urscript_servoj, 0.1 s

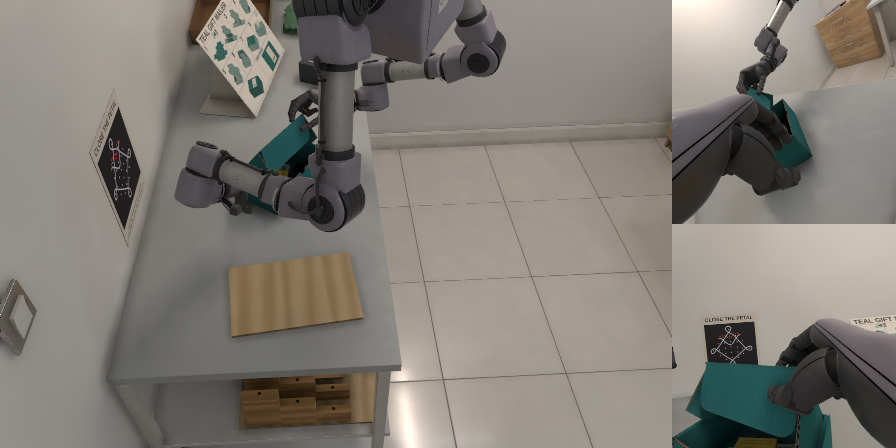R joints -32 6 102 116 -39 -76, 302 -78 177, 38 78 -49, 82 -4 57, 21, tips 18 29 124, 22 65 125, 5 65 126, -11 41 65, -27 38 58. L joints -15 19 106 71 -90 -90, 270 201 139, -3 -28 -96, 8 96 -28, 32, tips 15 -23 124, 23 -70 125, 5 -70 125, -11 -40 66, -27 -38 59. Torso joints 774. Base. Camera -367 1013 1110, 32 -62 -72, -90 -44 -2
servoj([-0.5506, 0.1122, 1.7889, 2.0261, -0.6720, -1.3301]) # right
rq_move(199) # right
set_thumb([0.018, 0.029, 0.124]) # right
set_index([0.022, 0.065, 0.125]) # right
set_middle([0.005, 0.065, 0.126]) # right
set_ring([-0.011, 0.041, 0.065]) # right
set_little([-0.027, 0.038, 0.058]) # right
servoj([-0.2576, 0.3300, 1.8496, 1.2448, -1.5732, -1.5622]) # left
rq_move(171) # left
set_thumb([0.015, -0.023, 0.124]) # left
set_index([0.023, -0.070, 0.125]) # left
set_middle([0.005, -0.070, 0.125]) # left
set_ring([-0.011, -0.040, 0.066]) # left
set_little([-0.027, -0.038, 0.059]) # left
set_torso([0.774])
set_base([0.000, 0.000, 0.0000])

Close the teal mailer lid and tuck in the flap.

servoj([-0.5281, 0.1282, 1.6634, 2.2375, -0.7671, -1.6126]) # right
rq_move(204) # right
set_thumb([0.015, 0.030, 0.124]) # right
set_index([0.022, 0.063, 0.125]) # right
set_middle([0.005, 0.064, 0.125]) # right
rq_move(170) # left
set_thumb([0.015, -0.023, 0.125]) # left
set_index([0.022, -0.070, 0.125]) # left
set_ring([-0.011, -0.040, 0.067]) # left
set_base([0.000, 0.000, -0.0001])
